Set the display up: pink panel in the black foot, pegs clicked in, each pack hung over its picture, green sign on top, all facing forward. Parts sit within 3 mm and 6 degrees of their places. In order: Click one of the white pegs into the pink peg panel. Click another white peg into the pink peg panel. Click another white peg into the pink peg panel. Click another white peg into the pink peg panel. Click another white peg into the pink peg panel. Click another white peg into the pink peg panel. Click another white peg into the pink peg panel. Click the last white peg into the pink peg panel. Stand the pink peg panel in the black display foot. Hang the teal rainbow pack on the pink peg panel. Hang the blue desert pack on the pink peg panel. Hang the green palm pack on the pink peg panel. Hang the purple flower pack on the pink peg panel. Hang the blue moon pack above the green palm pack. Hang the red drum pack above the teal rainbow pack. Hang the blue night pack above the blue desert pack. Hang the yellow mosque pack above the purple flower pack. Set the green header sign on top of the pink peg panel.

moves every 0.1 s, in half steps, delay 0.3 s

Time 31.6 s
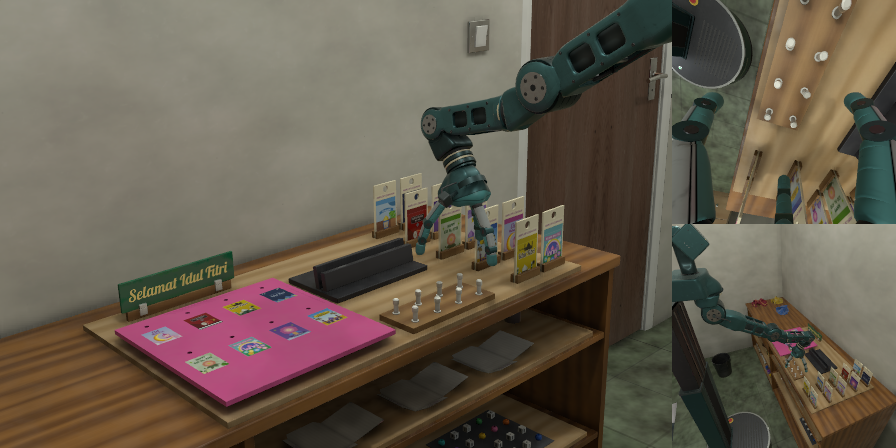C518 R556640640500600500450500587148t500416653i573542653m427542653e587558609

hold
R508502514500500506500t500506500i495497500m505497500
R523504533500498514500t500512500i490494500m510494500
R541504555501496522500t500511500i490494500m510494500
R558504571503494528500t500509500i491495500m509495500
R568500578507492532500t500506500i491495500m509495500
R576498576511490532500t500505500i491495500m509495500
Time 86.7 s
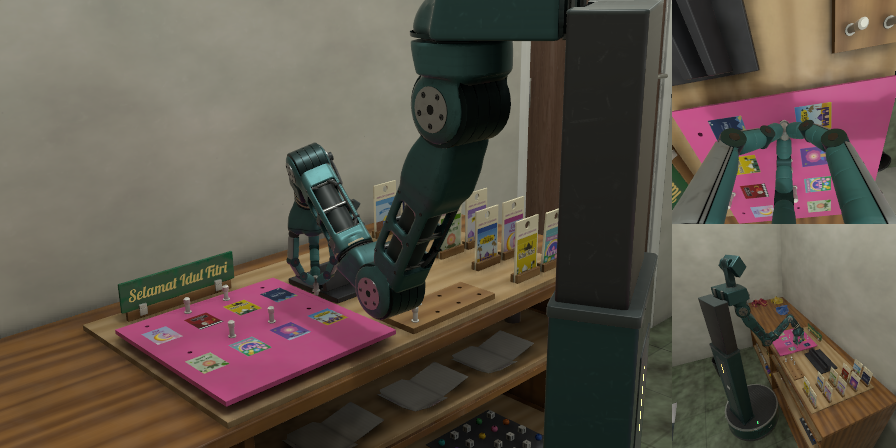C518 R483645622500600500502500400005t500490651i510506651m490506651e515628562

hold
R500510502
R498518502500500498500
R500518502
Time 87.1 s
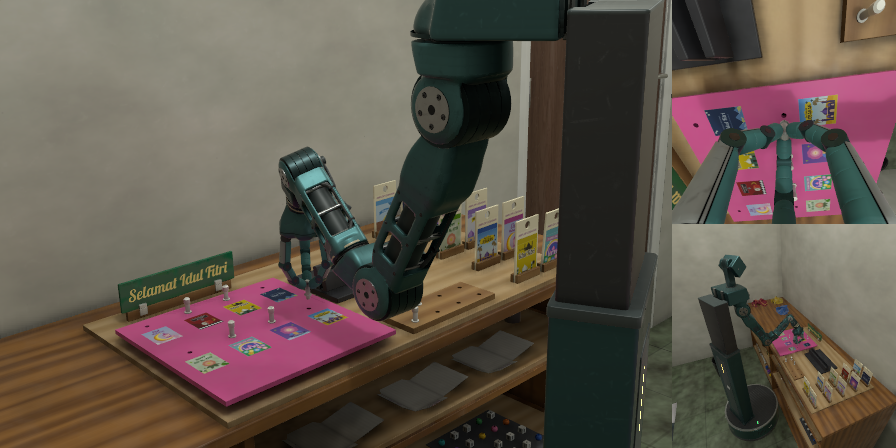C518 R480647621500600500506500400005t500490651i510506651m490506651e515628562

R500514500500500498500
R500512500
R500512500
R500514500
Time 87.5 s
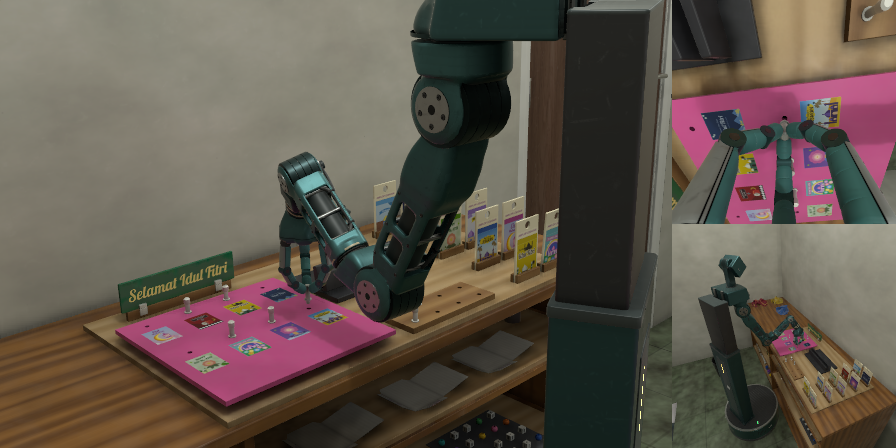C518 R479649621501600500506500400005t500490651i510506651m490505651e515628561

R500518500
R500534498
R500546498
R502528498
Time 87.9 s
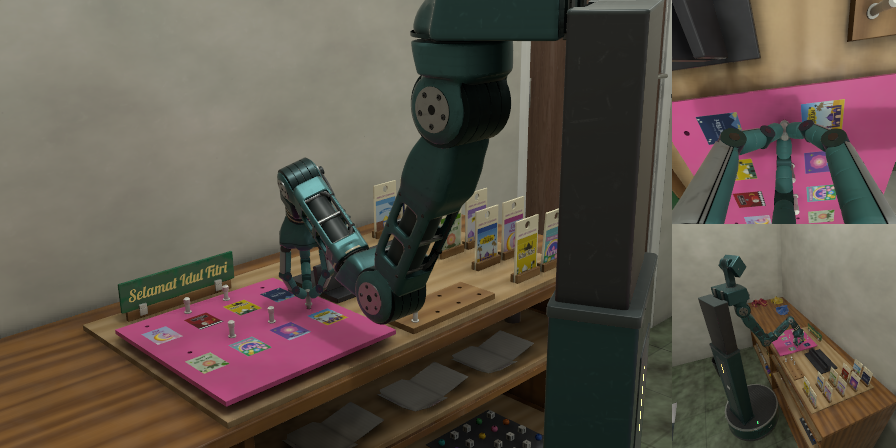C518 R479652621501600500506500400005t500490651i510506651m490505651e516629560

R500502498
R498496498
hold
hold
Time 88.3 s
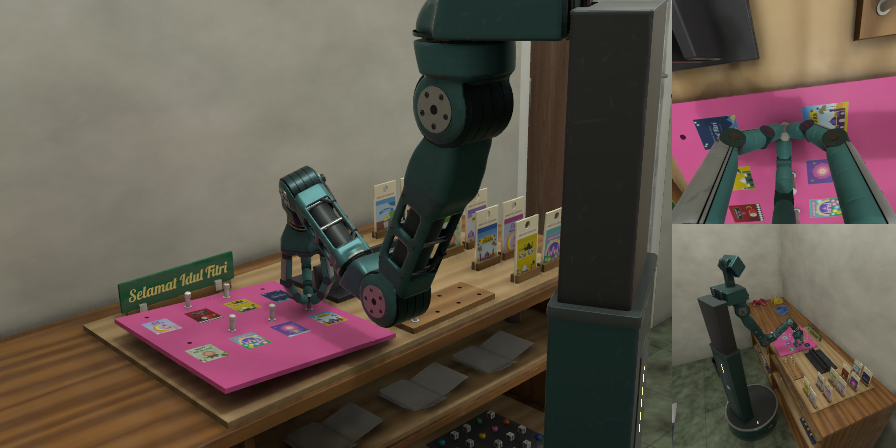C518 R480655621501600501506501400005t500490651i511506651m491505650e517629559

R500502500t500515491i480488486m520489486
R500500500t500505497i493496496m507496496
Rt500499500i501500500m499500500
R500500500t500499500
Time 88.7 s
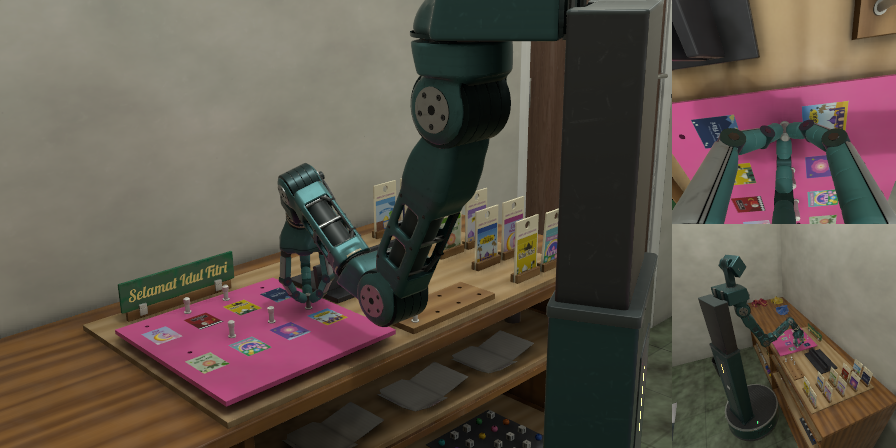C518 R479654621501600500506500400005t500490651i510506651m491505651e516629559

R500496500t500499500i501501500m499501500
R504488500500502500500t500498500i501501500m499501500
R516464502500504500500t500494500i505503500m495503500
R536446505500510500500t500491500i506504500m492505500
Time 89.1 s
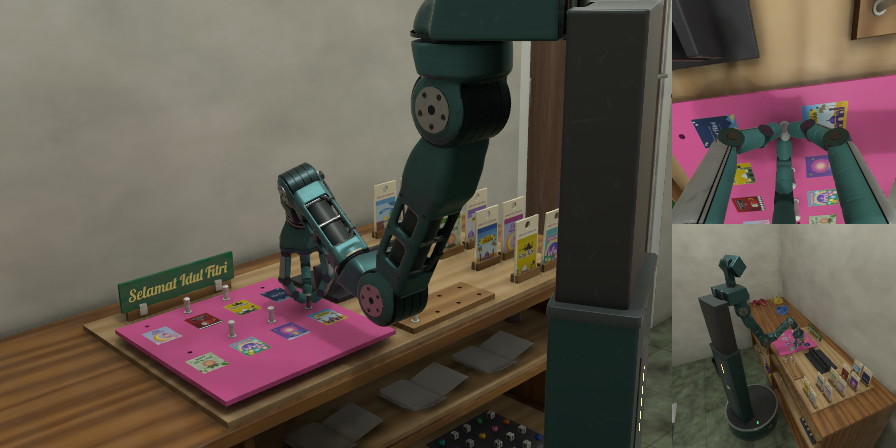C518 R479654621501600500506500400009t500488651i512507651m489506651e516629559

R566460510500518500500t500493501i505503501
R594486514500524500500t500496501i503502501m496502501
R606502515500528500500i502501501
R606504517500528500500t500499500
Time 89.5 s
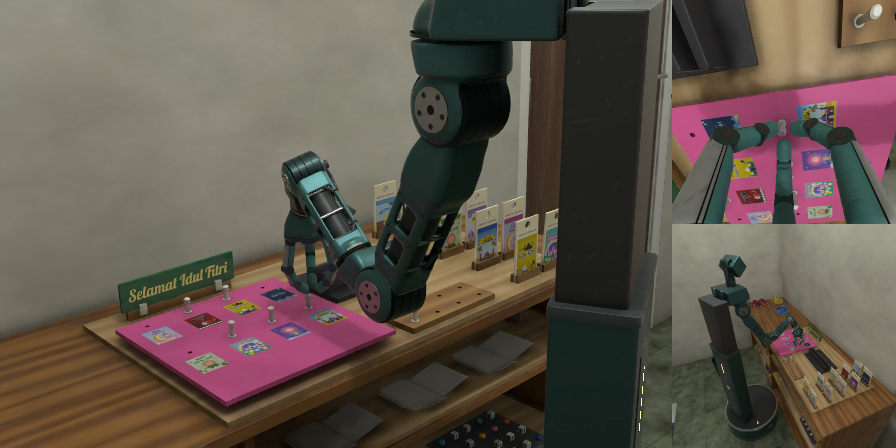C518 R482649621501600500504500400017t500484651i515509651m486508651e516628562

R606504517500528500500
R606502515500528500500
R606502515500528500500
R598504515500526500500
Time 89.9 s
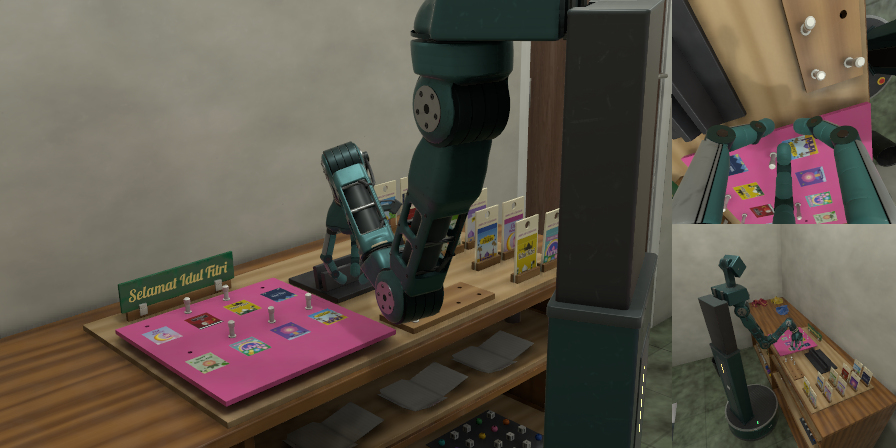C518 R504646624500600500483500401028t500478652i519511652m481511652e524630562

R570516512502518498500
R542526507500510498500
R518520502500506498500
hold
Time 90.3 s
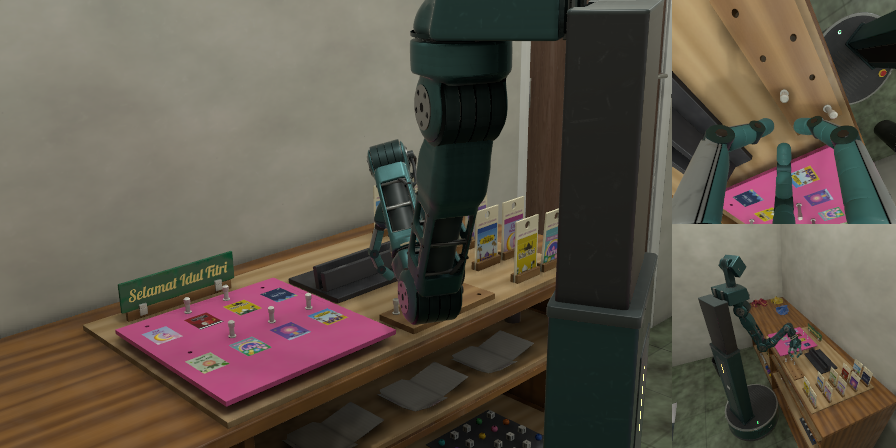C518 R527646627499600500464499407028t500478652i519511652m481511652e532631562

hold
hold
R500512500t500502500i498499500m502499500
R500526500t500508500i496498500m507496500
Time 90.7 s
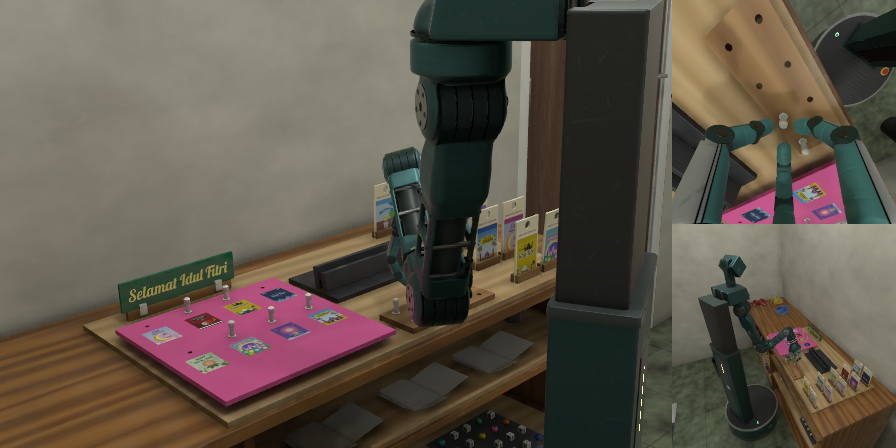C518 R532650628500600500459500409028t500477652i519511652m481511652e534632560

R500530500t500507500m504498500
R500524500i496498500m504498500
R500516500t500504500i496498500m504498500
R500510500i496498500
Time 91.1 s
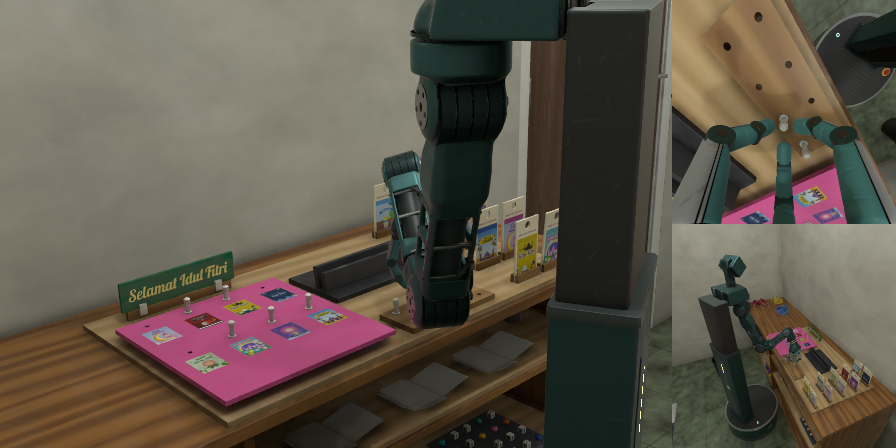C518 R532653628500600500459500409024t500480652i518510652m483510652e534632559

Rt500502500i497498499m503498499
Rt500505497i493496496m507496496
Rt500501499i498499499m502499499
Rt500504499i495497498m505497498
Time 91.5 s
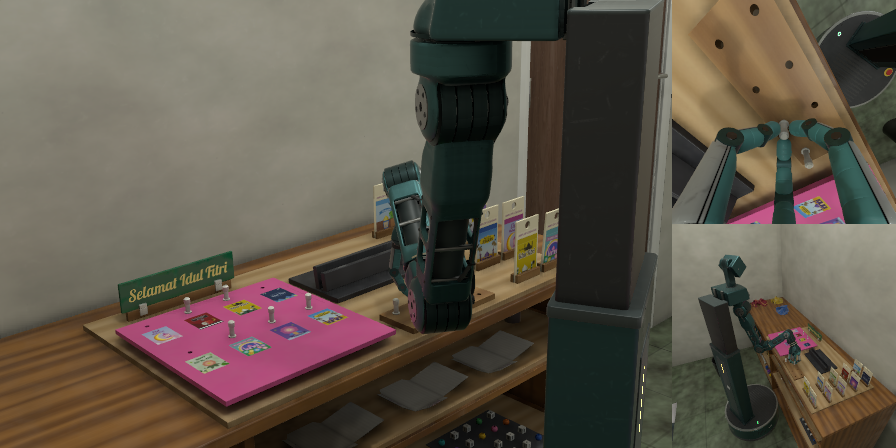C518 R532657628500600500459500409012t500487652i513508653m488507653e534633557

Rt500505498i493496497m507496497
hold
Ri493496496m507496496
hold
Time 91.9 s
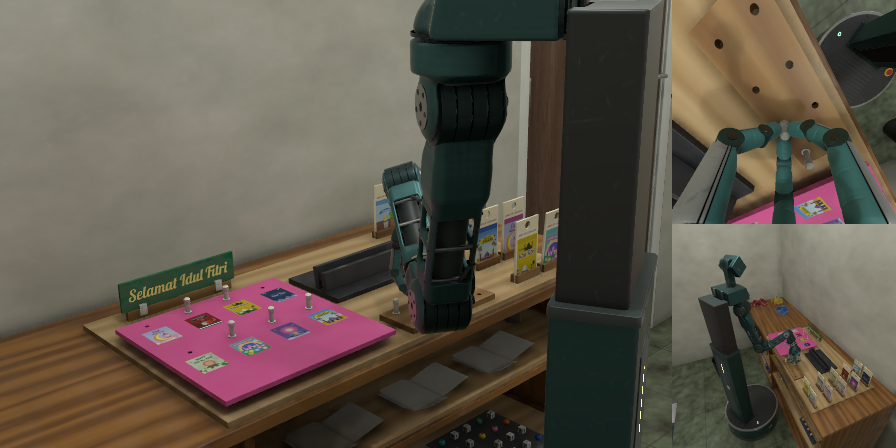C518 R532657628500600500459500409009t500488652i512507652m489506652e534633557

Rt500507497i490494495m510494495
R500490500t500514492i482489488m518490488
R498476498t500521487i474485480m526485480
R490450494500498500500i474485480
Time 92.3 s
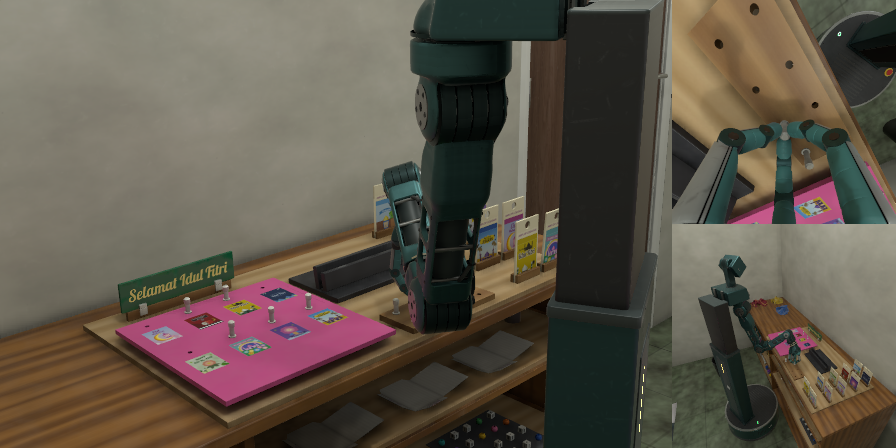C518 R532657628500600500459500409008t500488652i511507652m490506652e534633557

R476432489500494500500
R445448473500490500500
R417476458500486500500
R403494449498484500500
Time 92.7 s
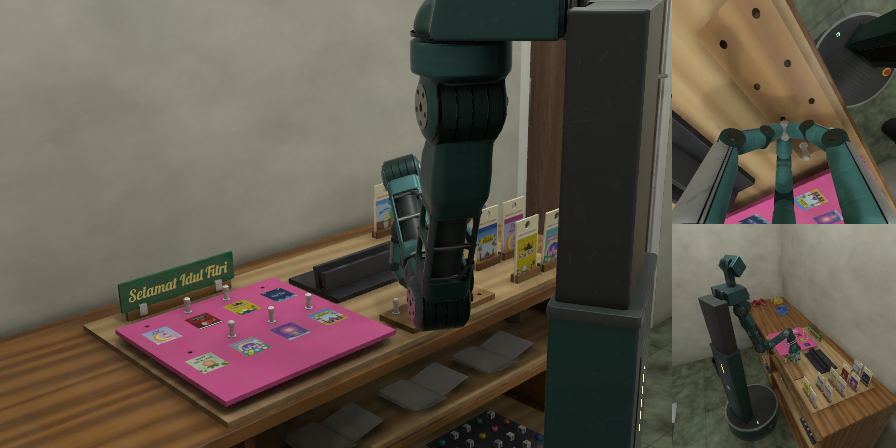C518 R532651628500600500459500409006t500490651i511506651m491505651e534632559

R401500449498482500500
R401502451500482502500
R401500451500482502500
R401500451498484500500
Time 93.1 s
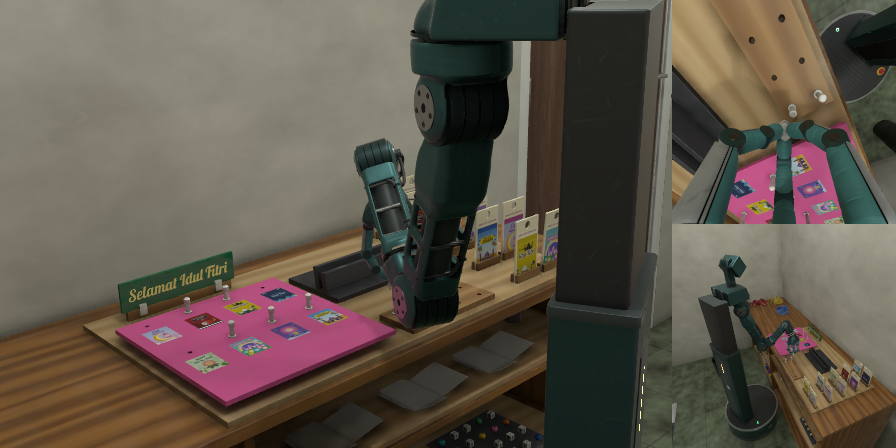C518 R516644620501600500468500405006t500490651i511506651m491505651e528632559

R401500451498484500500
R401500451500482502500
R401500451500482502500
R401500451498482500500
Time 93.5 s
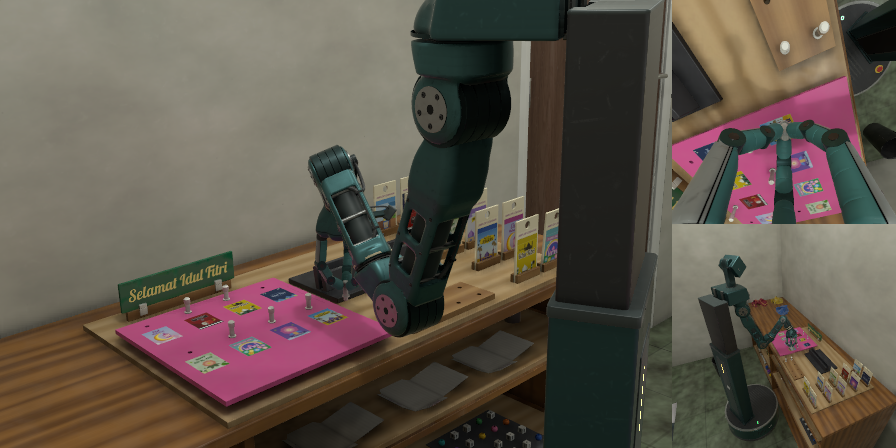C518 R495644610501600500481500402005t500490651i511506651m491505651e521632555

R401500449498484500500
R401500449500484502500
R401500451500482502500
R401500451500482502500
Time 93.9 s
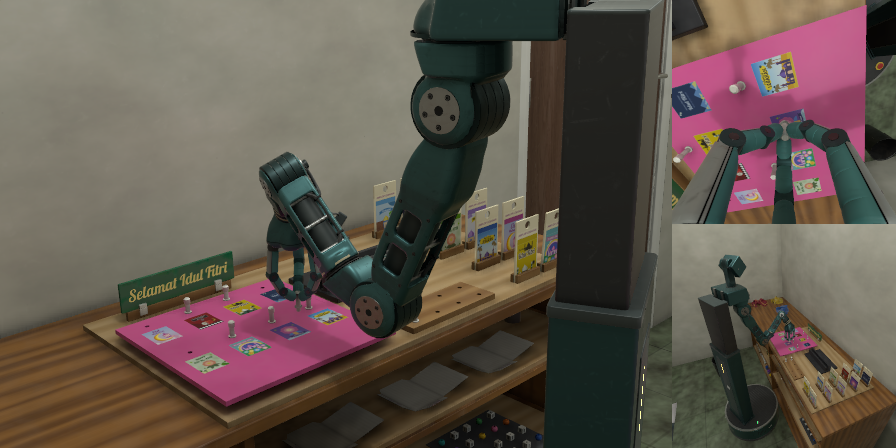C518 R473644599501600500494500400005t500490651i511506651m491505651e512630552

R401500451500482502500
R403500451500484502500
R409500454498484502500
R429508464498488502500
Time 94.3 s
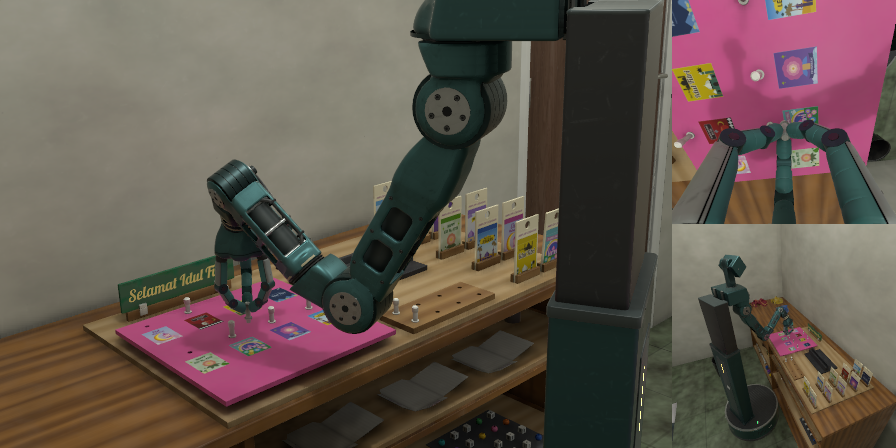C518 R455644590501600500505500400005t500490651i511506651m491505651e501626549

R455516477500492500500
R480512489
R494504496
hold
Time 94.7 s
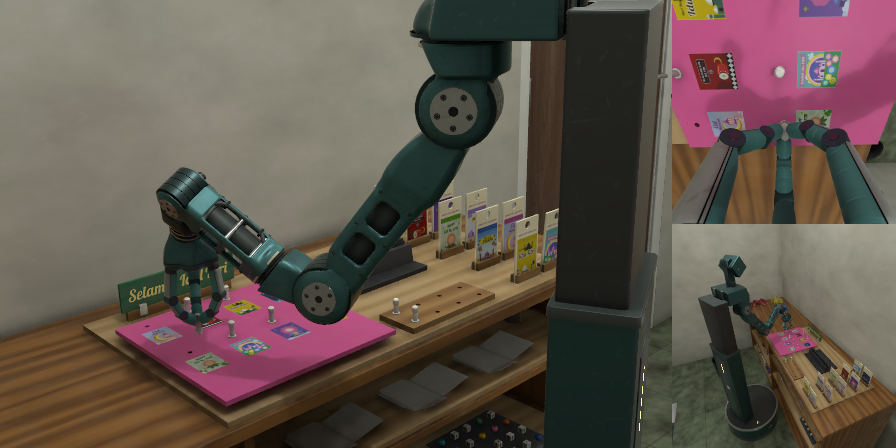C518 R433645579500600500517500402005t500490651i511506651m491505651e491621546

hold
R500510502500500498500
R498518502500500496500
R498518502500500496500
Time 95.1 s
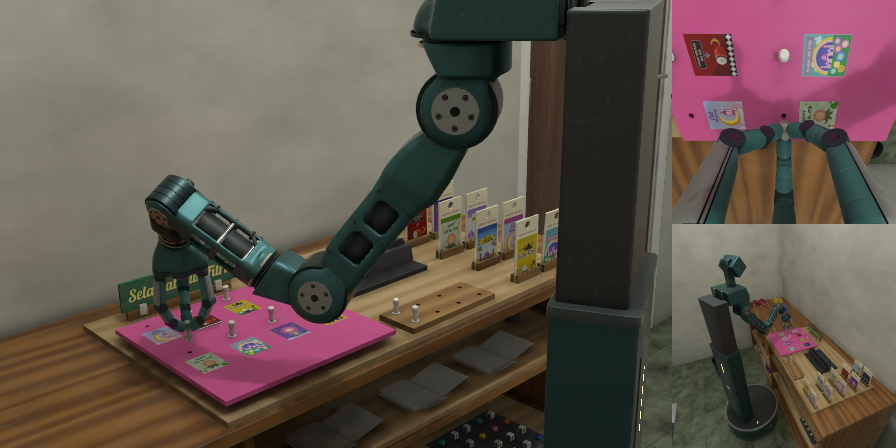C518 R430647578501600500519500402005t500490651i511506651m491505651e490620545

R500514502
R500512500
R500510500
R500512500
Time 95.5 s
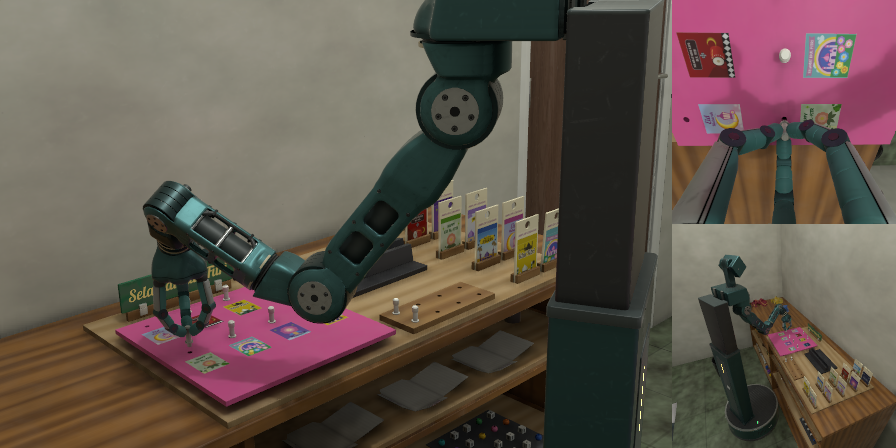C518 R430650578503600500519500402005t500490651i511506651m491505651e489620545

R500520500
R502534500
R502546500
R502528500
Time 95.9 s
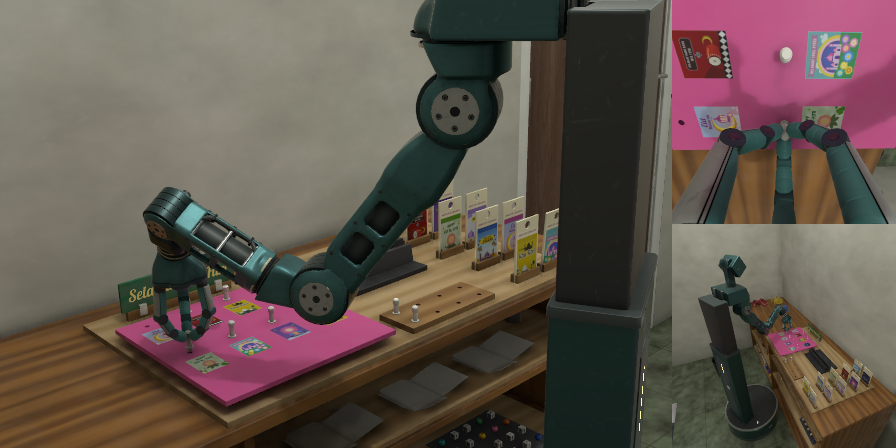C518 R430652578503600500519500402005t500490651i511506651m491505651e490621545

R502502500
R502498502
hold
hold
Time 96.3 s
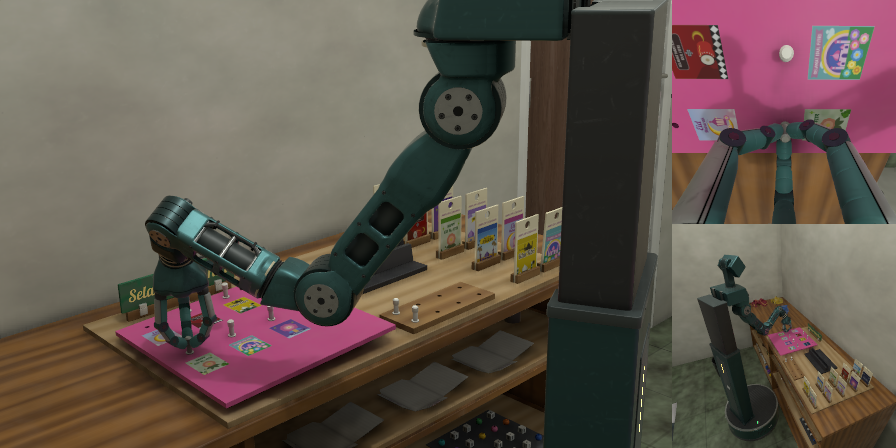C518 R430655578502600501519500402005t500490650i511506650m491505650e491621545

R502500500t500515492i480488487m520489487
Rt500505497i493496496m507496496
R500500500t500499500i501500500m499500500
hold
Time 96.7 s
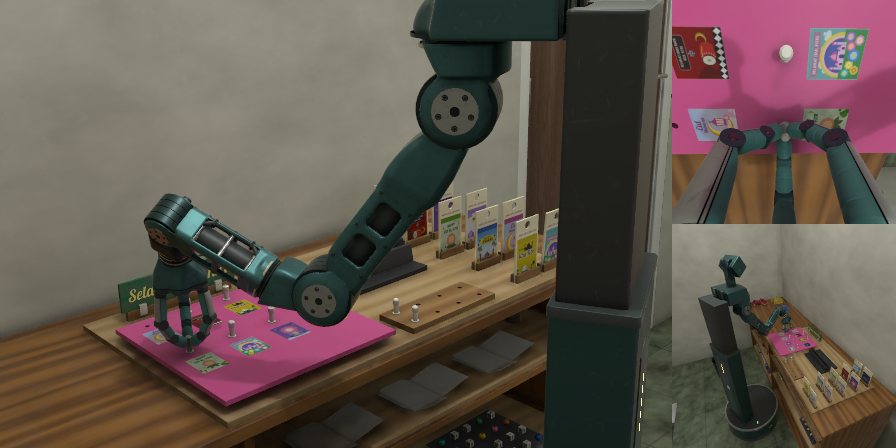C518 R430654578502600500519500402005t500490651i511506651m491505651e491621545

R500496500t500499500i501501500m499501500
R502488500t500498500i501501500m499501500
R516464506500502500500t500494500i505503500m495503500
R536446513500506500500t500491500i506504500m492505500
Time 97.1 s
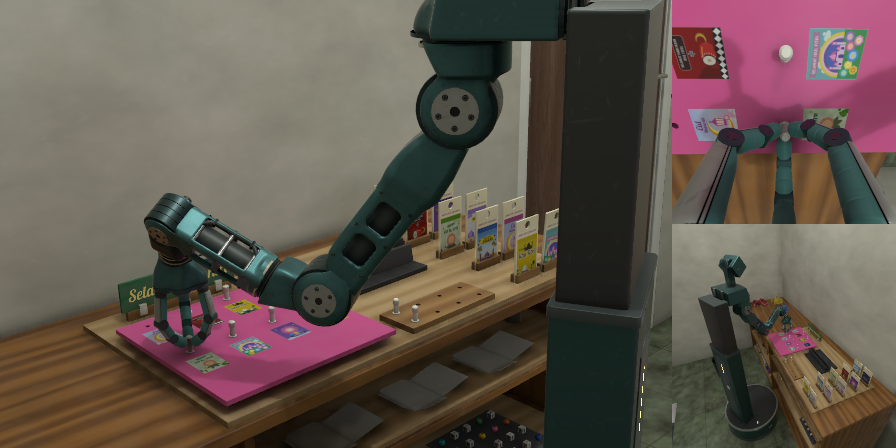C518 R430654578503600500519500402009t500488651i512507651m489506651e491621545

R569458522500510500500t500492501i505503501
R595486530500514500500i503502501m496503501
R607500533500516500500
R607502535500516500500
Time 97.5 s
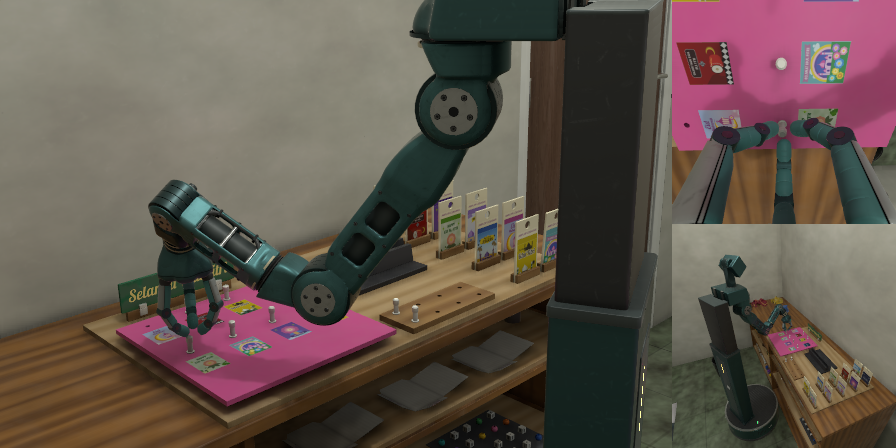C518 R434647580503600500517500401020t500482651i516509651m485509651e491621546

R607502535500516500500
R607504535500516500500
R607502535500518500500
R607502533500518498500
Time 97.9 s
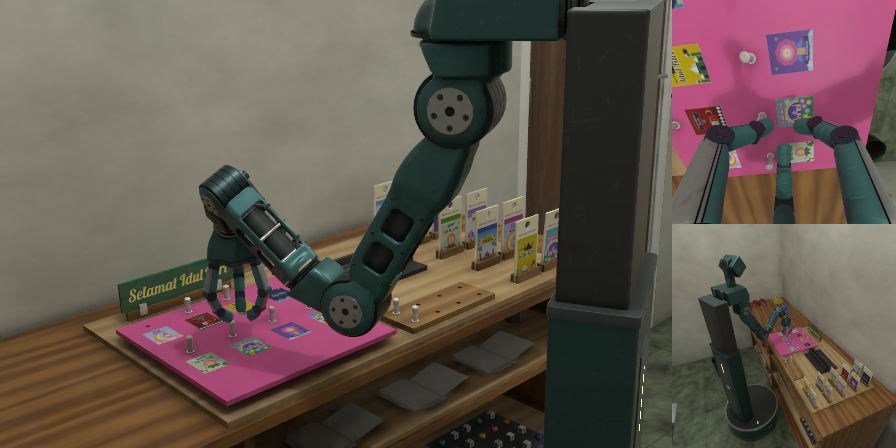C518 R452645585502600500508500400028t500478652i519511652m480511652e503628547

R607502533500516498500
R607502535500516500500
R607500535502516500500
R607500535502516500500
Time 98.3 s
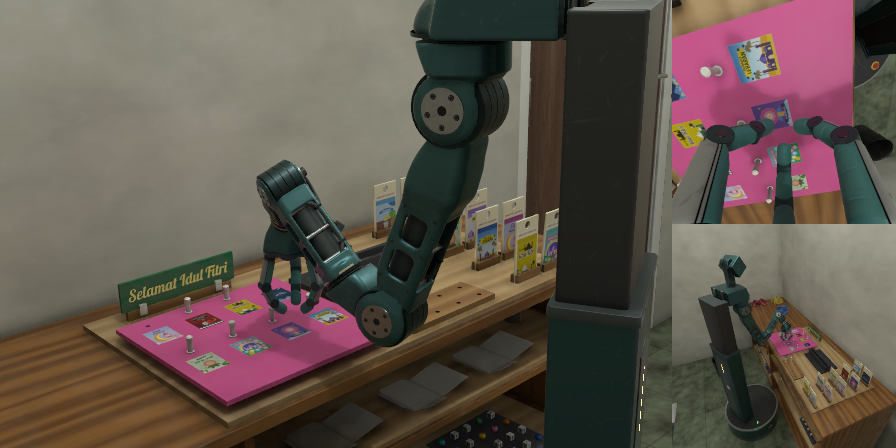C518 R478646593501600500493500400028t500478652i519511652m480511652e517632548

R607502533500516498500
R605502533500516498500
R603502533502516500500
R599504531502516500500
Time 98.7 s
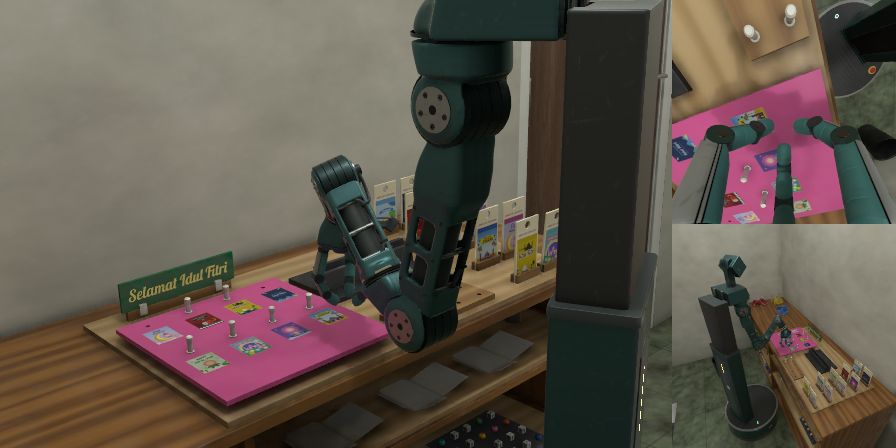C518 R501646600500600500482500402028t500478652i519511652m480511652e527635546

R575514524500512500500
R544524515500506498500
R518520506
hold
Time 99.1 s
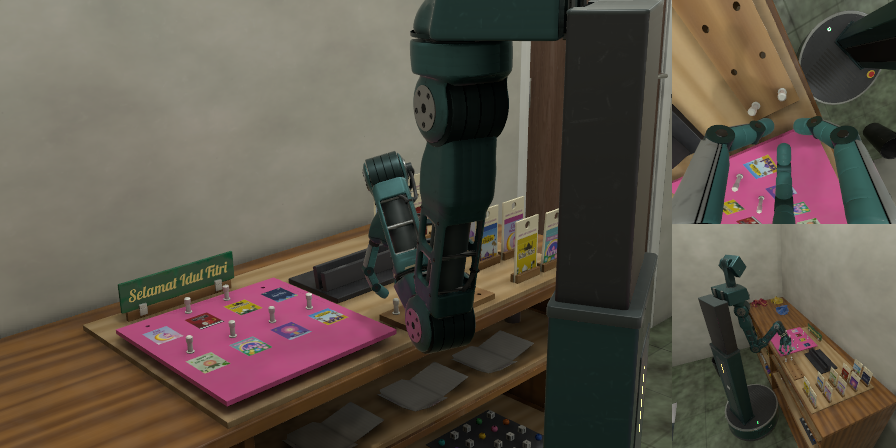C518 R521647606499600500472500404028t500478652i519511652m480511652e534636546

R500500500
hold
R500502502t500502500i498499500m502499500
R500512502t500508500i496498500m507496500
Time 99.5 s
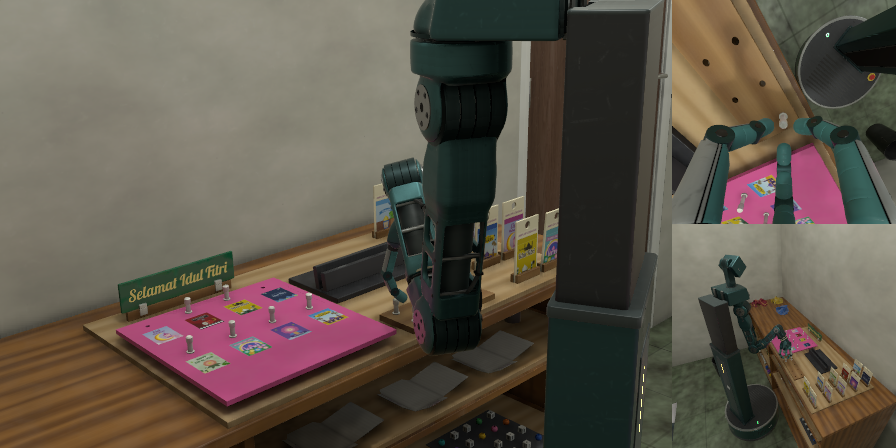C518 R529650609500600500468500405028t500478652i519511652m480511652e536636544

R500524500t500504500m508495500
R500528498t500505500i496498500m504498500
R500524498t500504500i496498500m504498500
R498516500i496498500
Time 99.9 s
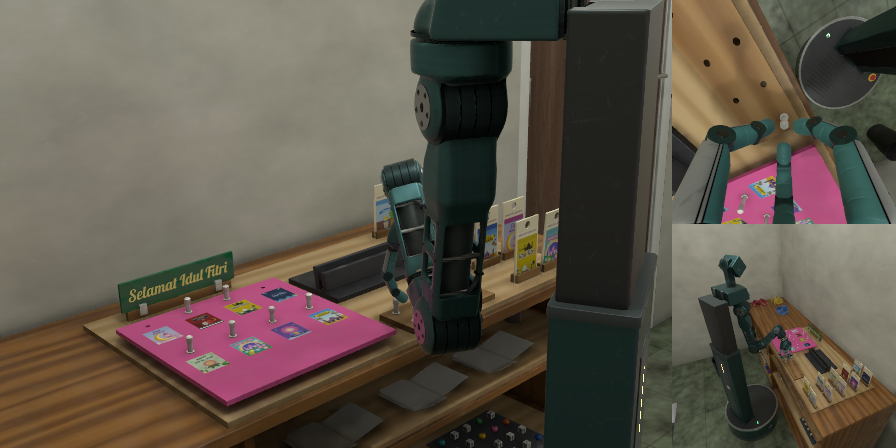C518 R529651609500600500468500405026t500479652i518511652m481511652e536636543

R500510500t500502499i497498498m504498498
Rt500505497i493496496m508495496
Rt500501500i499499500m502499500
R500500500t500504499i496497499m504497498
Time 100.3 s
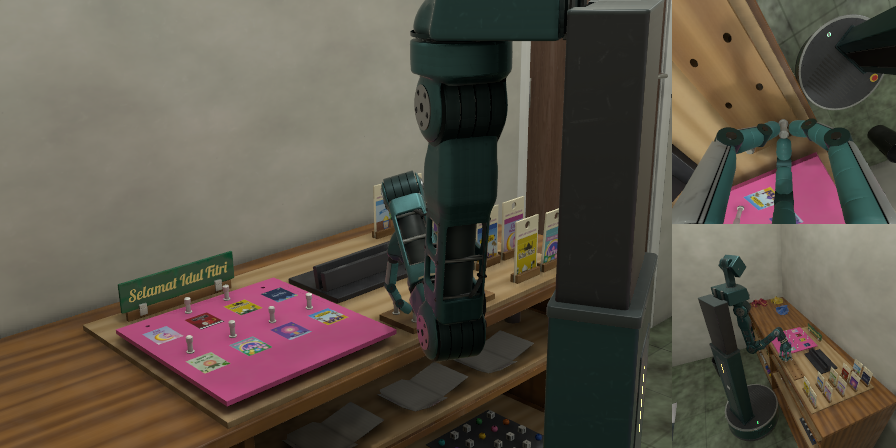C518 R529656609500600500468500405012t500486652i513508652m488507653e537636540

Rt500506498i493496497m507496496
hold
Rt500504498i494497497m506497497
Ri496497498m504497498
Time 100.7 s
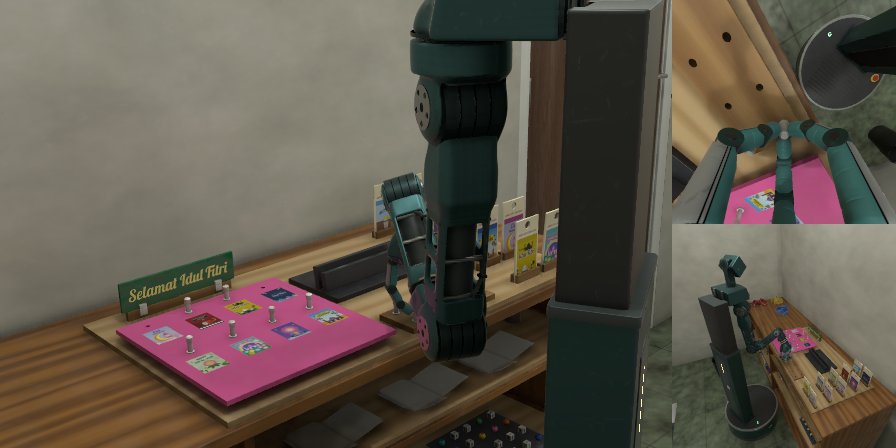C518 R529657609500600500468500405009t500487652i512507652m490506652e537636540

hold
Rt500505498i494496497m506496497
R500490500t500510495i487492492m513493492
R500476500t500515492i481489488m519489488
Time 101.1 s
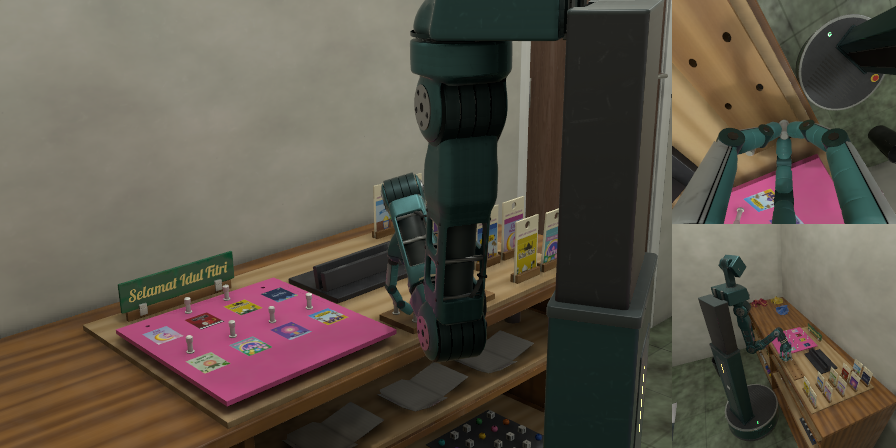C518 R529657609500600500468500405008t500488652i511506652m490506652e537636540

R498448502m519489487
R492428502i482489488
R462432501500496500500
R428454496500492500500t500517490i479488485m521488485
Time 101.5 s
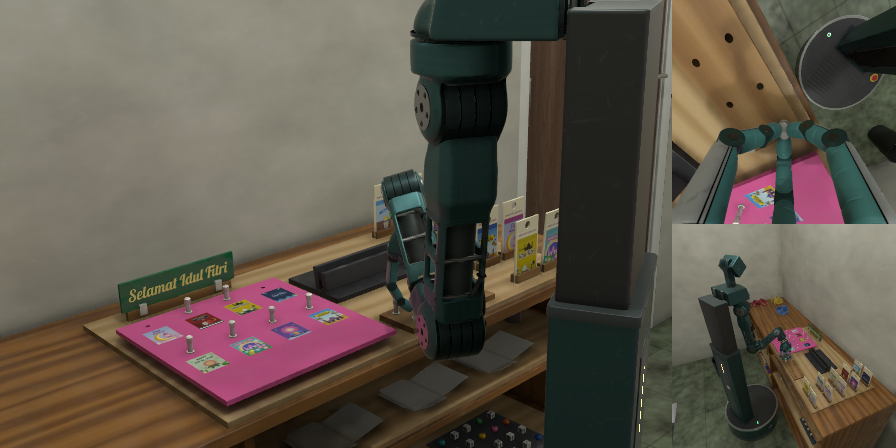C518 R529654609500600500468500405007t500488652i511506651m491505651e536636541

R406478494498488500500t500515491i481489487m519489487
R396492495498488500500t500514492i482489488m518489488
R394500497500488500500i482489488
R394500497500486502500i482489488
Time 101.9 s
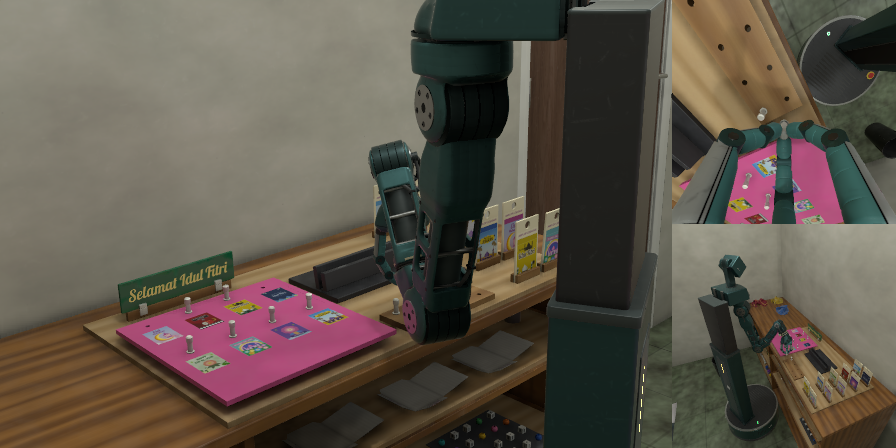C518 R522641609500600501470501404006t500489652i510506651m491505651e531634552

R394500497500486502500t500516490i480488485m521488485
R396500497500488502500t500515492i481488487m519489487
R394500497500488502500t500514492i482489488m518489488
R394500499500488502500t500516491i480488486m521488486
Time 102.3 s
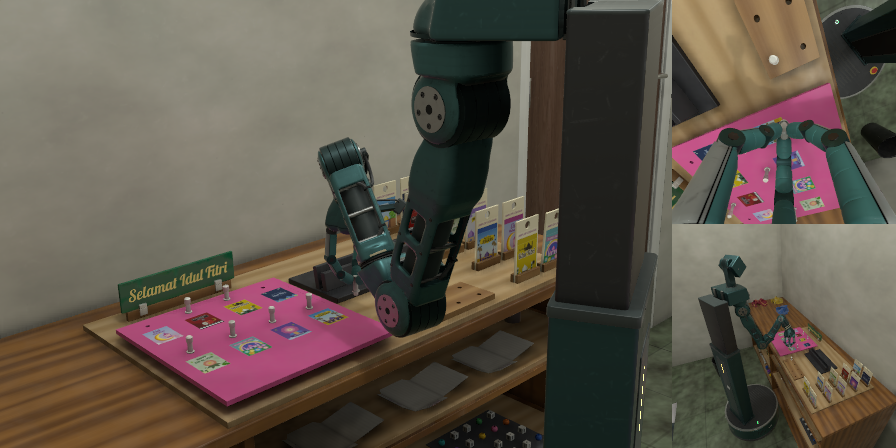C518 R502641608501600500478500402006t500489651i510506651m491505651e522632555

R394500497500486502500t500519489i477486483m523486483
R396500497500486500500t500521487i475485481m525485480
R396500497500486500500i475485481m525485480
R394500497500488502500
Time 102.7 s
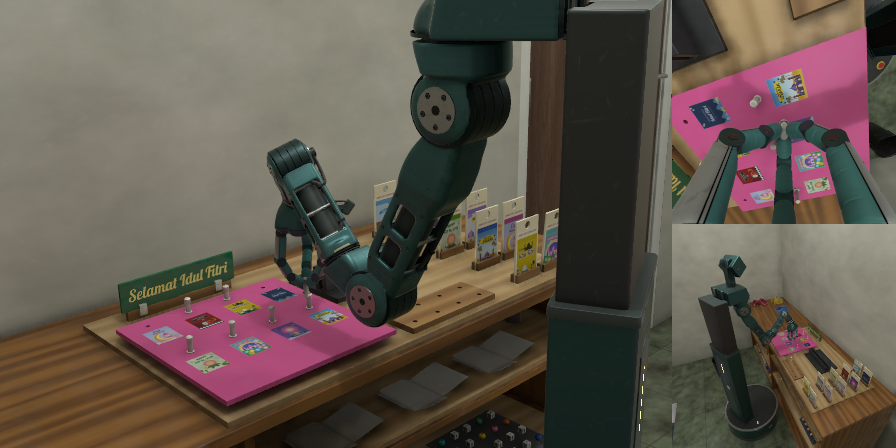C518 R479641608500600500488500401006t500489651i510506651m491505651e510628558

R394500497500488502500i475485481
R396498497500488502500
R396498497500486502500
R394500497500486502500
